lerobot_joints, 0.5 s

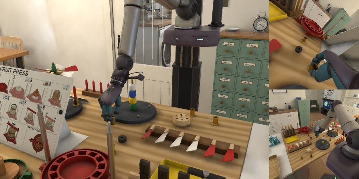R joints 32 70 11 87 2 -13 -18, 603 -209 53, 0 0 -100, 96 -28 0, 13, tips 15 35 123, 23 62 125, 6 63 124, -9 40 58, -21 40 52. Torso joints 841. Base. Camera 1442 183 537, -88 -31 -36, -32 95 -3
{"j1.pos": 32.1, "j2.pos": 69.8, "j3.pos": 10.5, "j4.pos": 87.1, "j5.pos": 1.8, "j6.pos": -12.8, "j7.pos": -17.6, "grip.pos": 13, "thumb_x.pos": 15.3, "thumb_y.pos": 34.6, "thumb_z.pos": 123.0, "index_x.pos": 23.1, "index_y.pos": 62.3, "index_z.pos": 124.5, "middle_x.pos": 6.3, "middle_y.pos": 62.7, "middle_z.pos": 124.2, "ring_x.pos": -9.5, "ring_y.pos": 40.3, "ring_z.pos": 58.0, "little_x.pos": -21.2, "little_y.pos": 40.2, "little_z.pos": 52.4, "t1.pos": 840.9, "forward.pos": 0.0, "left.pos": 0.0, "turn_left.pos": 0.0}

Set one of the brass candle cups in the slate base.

{"j1.pos": 63.8, "j2.pos": 70.0, "j3.pos": 33.2, "j4.pos": 97.5, "j5.pos": -30.4, "j6.pos": -4.1, "j7.pos": -31.3, "grip.pos": 0, "thumb_x.pos": 15.9, "thumb_y.pos": 45.7, "thumb_z.pos": 119.5, "index_x.pos": 22.1, "index_y.pos": 55.8, "index_z.pos": 122.5, "middle_x.pos": 6.3, "middle_y.pos": 55.7, "middle_z.pos": 122.2, "ring_x.pos": -10.5, "ring_y.pos": 41.3, "ring_z.pos": 57.0, "little_x.pos": -21.4, "little_y.pos": 41.8, "little_z.pos": 50.8, "t1.pos": 840.8, "forward.pos": 0.0, "left.pos": -0.1, "turn_left.pos": 0.0}
